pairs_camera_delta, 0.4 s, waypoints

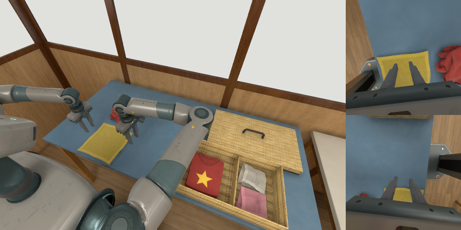R -219 132 873, 0 69 72, -48 63 -61, 41. L -529 81 994, -1 69 73, 38 -67 64, 40. Base. Camera 1658, 1 -69 -72

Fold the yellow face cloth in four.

R: position x=-125 y=+43 z=+104 rotation rx=+0.2 ry=-4.6 rz=-4.5 | L: position x=-2 y=+39 z=+35 | base forward=+0 left=+0 turn_left=+0.0
